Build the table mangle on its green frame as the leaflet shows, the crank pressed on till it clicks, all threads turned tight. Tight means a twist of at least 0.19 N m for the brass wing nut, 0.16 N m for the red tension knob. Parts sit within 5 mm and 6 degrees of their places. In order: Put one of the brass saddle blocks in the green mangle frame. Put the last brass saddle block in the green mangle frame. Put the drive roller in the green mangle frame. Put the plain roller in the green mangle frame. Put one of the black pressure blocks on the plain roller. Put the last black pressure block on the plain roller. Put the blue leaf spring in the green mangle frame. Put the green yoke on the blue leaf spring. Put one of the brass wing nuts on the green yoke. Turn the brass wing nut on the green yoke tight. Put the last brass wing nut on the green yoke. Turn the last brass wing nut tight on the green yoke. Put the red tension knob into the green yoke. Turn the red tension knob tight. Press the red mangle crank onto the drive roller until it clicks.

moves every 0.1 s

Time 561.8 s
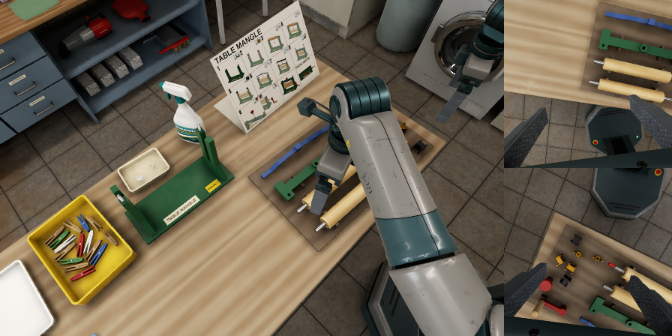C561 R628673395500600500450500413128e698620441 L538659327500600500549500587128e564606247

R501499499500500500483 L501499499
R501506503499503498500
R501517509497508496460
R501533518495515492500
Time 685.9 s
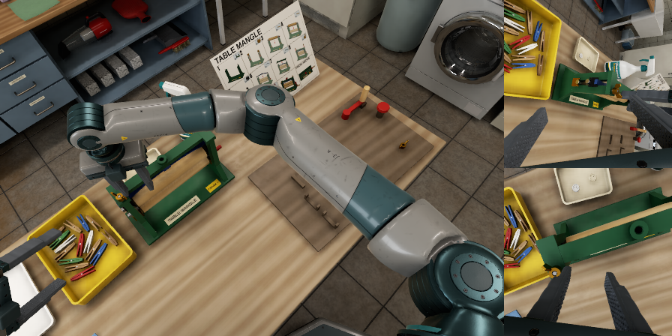C561 R422682337500600500596500527052e506627352 L389673293526562574520421559128e427627177

R491499468500491499500
R480499478500491499500
R473499497500492500500
R471499513499492500500
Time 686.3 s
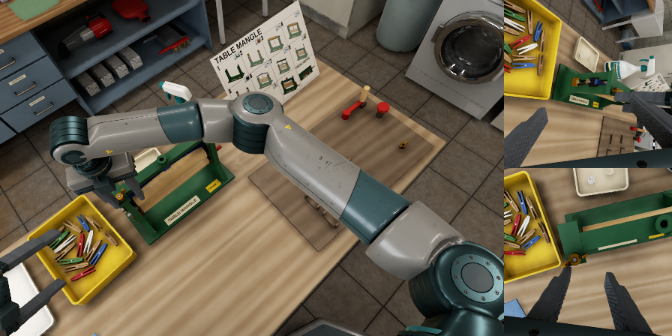C561 R416682331501600500593499536052e500627347 L389673293526562574520421558128e427627177

R478499529500492501500
R489499536500491501500
R505499534501491501500
R518498526501492501500
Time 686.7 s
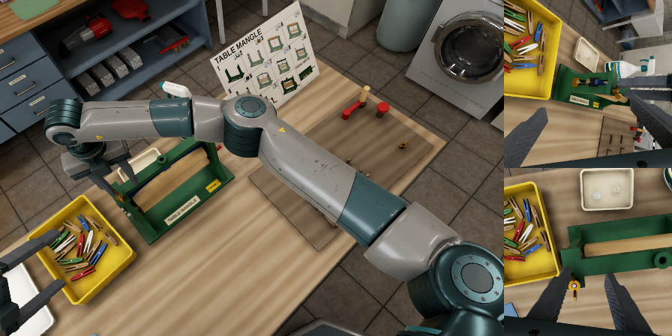C561 R412683341501600500589500545053e497625344 L388673293526562574520421558128e427627177

R528498509501492501500
R531499493500492500500
R526499477500491500500
R516499467500491500500
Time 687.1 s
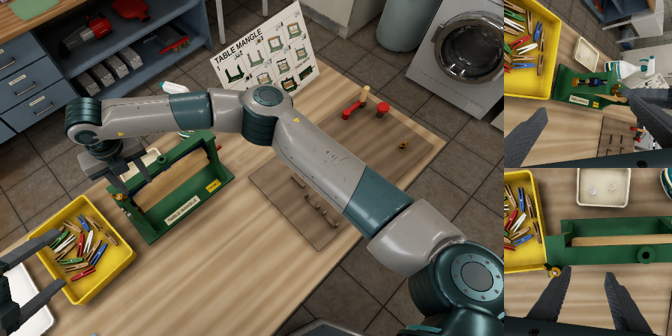C561 R421682340500600500585500553052e505626351 L389673293526562574520421559128e427627177

R500499467500492500500
R486499473499492499500
R474499489499492499500
R468499504500491500500
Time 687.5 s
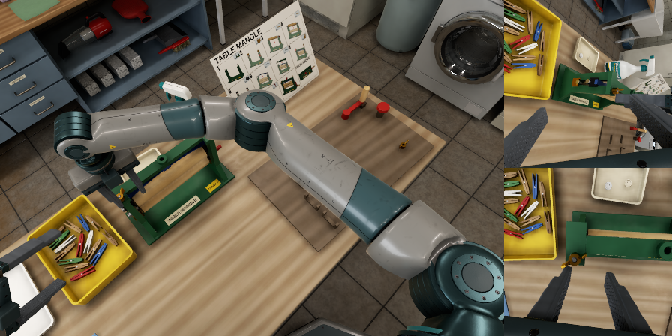C561 R416683333500600500579500561052e501627348 L389673293526562574520421558128e427627177

R471499520500491500500
R479499531500491501500
R495499533500492501500
R510499529501492501500
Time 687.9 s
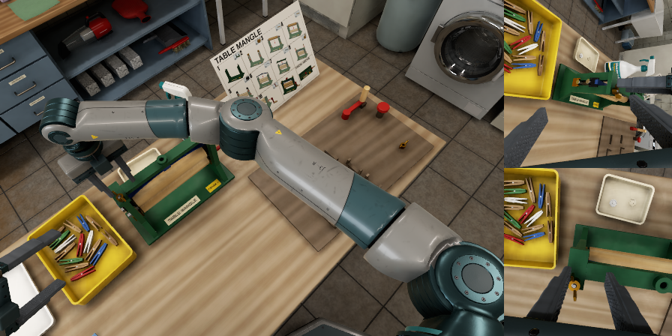C561 R410683342500600499573500569053e495625342 L388673293526562574520421558128e427627177

R524498516501492501500
R532498502501492500500
R532498485500492500500
R525499473500492500500
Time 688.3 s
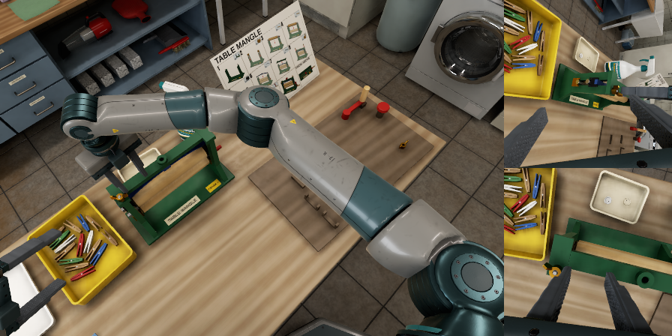C561 R419683343500600500566500575052e503626349 L389673293526562574520421559128e427627177

R509499468500491500500
R493499470500491500500
R477499481500491499500
R468499492500492499500
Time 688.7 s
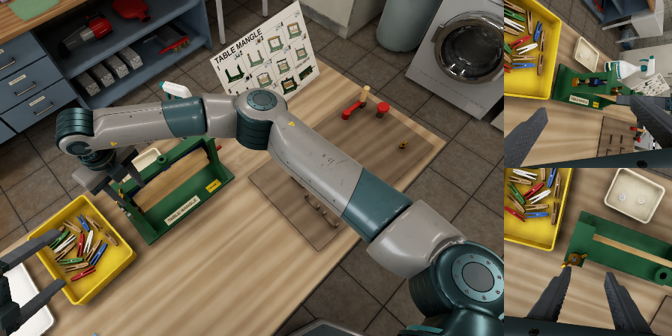C561 R416683335500600500559500581052e502626348 L389673293526562574520421559128e427627177

R472499496
R481499495
R491498494500499501500
hold
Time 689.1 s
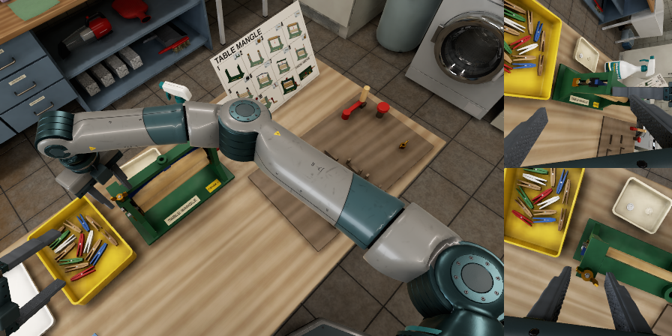C561 R410683334501600500556500583052e495625341 L388673293526562574520421558128e427627177

R501498498
hold
hold
hold
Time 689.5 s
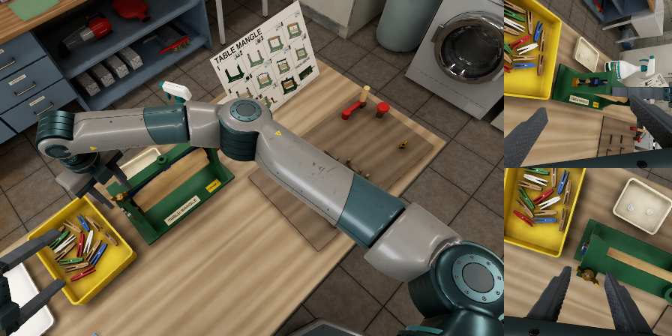C561 R410683334500600500555500583052e495625341 L389673293526562574520421559128e427627177

R501501499500479500500
R501503499500458500500
R501505499500441500500
R501506498500436500500
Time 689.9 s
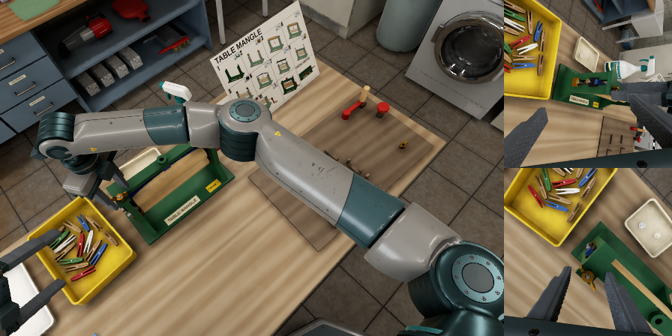C561 R410684334500600500515500599052e495625341 L389673293526562574520421558128e427627177

R501506498500435501500
R502506499500437501460
R502503499500454500460
R502501499500474500460
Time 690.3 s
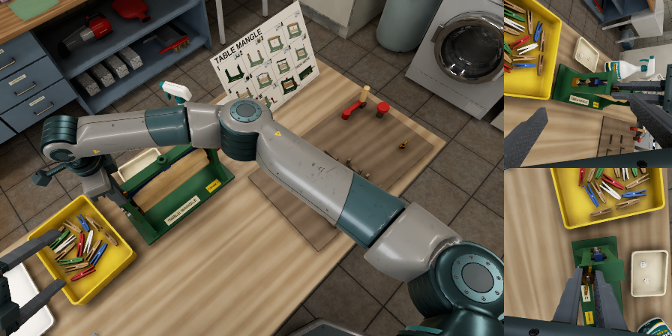C561 R410686334500600500453500588018e495626342 L389673293526562574520421558128e427627177

R501499499500491500482
R501499499500501500500
R501499499500519500500
R501499499500538500500
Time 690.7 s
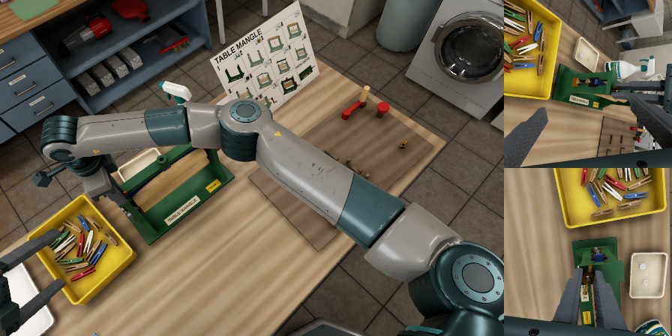C561 R410686334500600500458500591017e495626342 L389673293526562574520421558128e427627177

R501499499500552500500
R501499499500559500500
R501499499500560500500
R501499499500560500500
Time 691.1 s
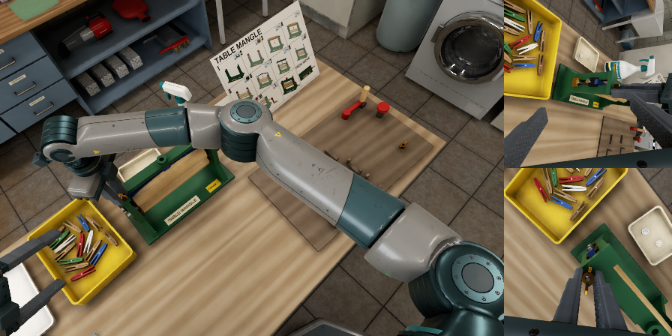C561 R410686334500600500521500598017e495626342 L389673293526562574520421558128e427627177

R501499499500557500500
R501499499500553500500
R501499499500550500500
R501499499500548500500
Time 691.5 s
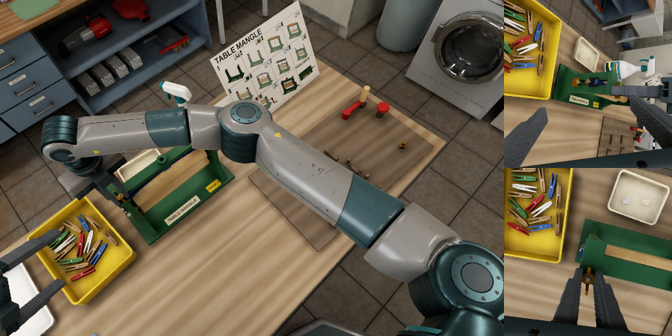C561 R410686334500600500572500569018e495627342 L389673293526562574520421558128e427627177

R501499499500548500500
R502499499500546500500
R502499498500533500500
R502499498500519500500
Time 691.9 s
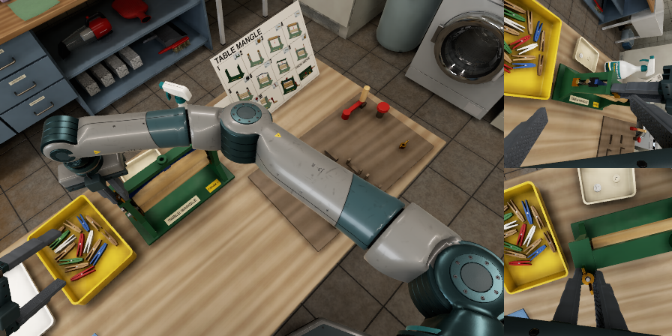C561 R410686334500600500595500531018e495627342 L389673293526562574520421558128e427627177

hold
R501499499
hold
hold
R501499499500501500517
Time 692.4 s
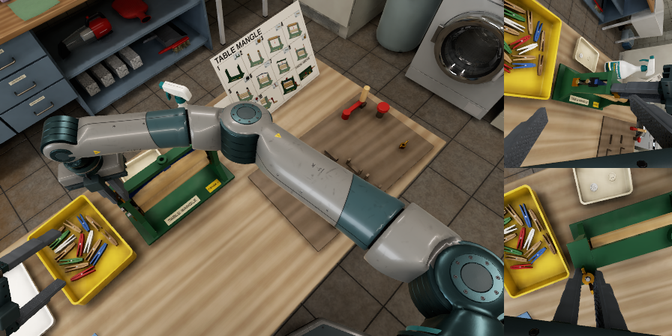C561 R410686334500600500596500527017e495628342 L389673293526562574520421558128e427627177

hold
hold
hold
R503492499
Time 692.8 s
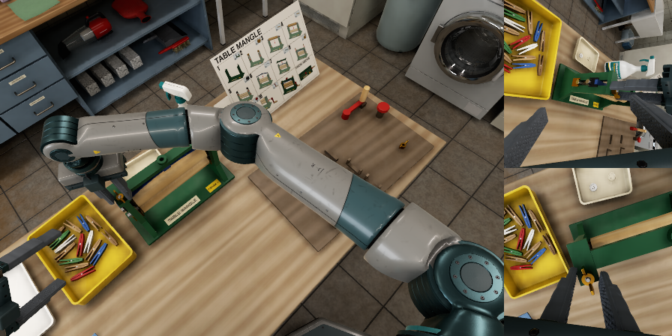C561 R410686334500600500596500527035e495628342 L389673293526562574520421558128e427627177

R505479500500499500500
R517470504500496500500
R535469510500491500500
R553474516500487500500
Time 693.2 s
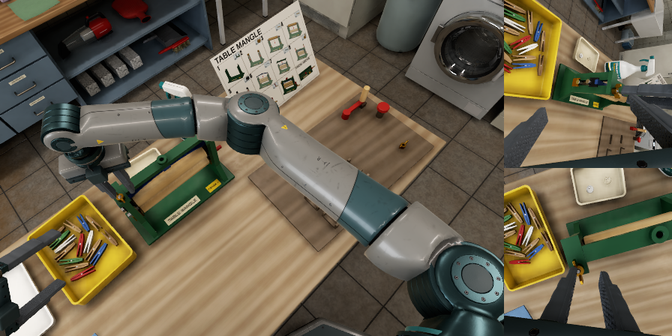C561 R416678336500600500595500532035e498624345 L388673293526562574520421558128e427627177

R564479521500484500500
R570487523500483500500
R572495523500482499500
R572504522500482499503
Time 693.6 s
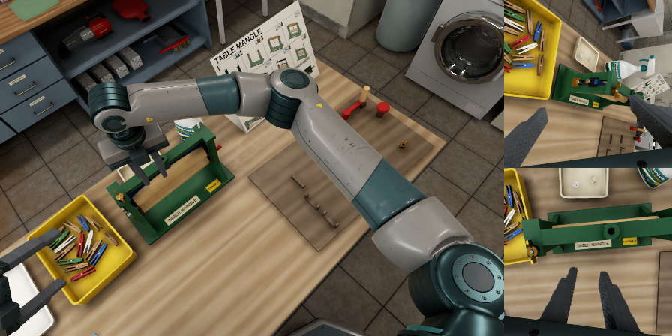C561 R437674343499600501587501549035e517624360 L389673293526562574520421558128e427627177

R571510522500482499500
R571515522499482499500
R571518522499482498500
R570520522499482499500
